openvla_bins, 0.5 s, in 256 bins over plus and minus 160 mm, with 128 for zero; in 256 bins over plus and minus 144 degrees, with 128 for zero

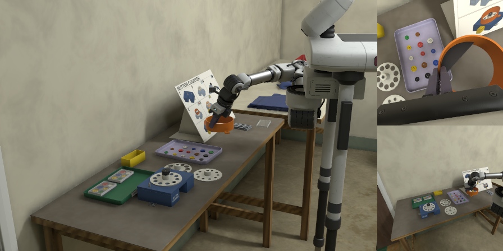R 105 -3 2002, -36 75 55, 57 -29 77, 4. Base. Camera 781, -3 -95 -32

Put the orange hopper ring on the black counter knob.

115 132 96 127 110 122 1 128 128 128
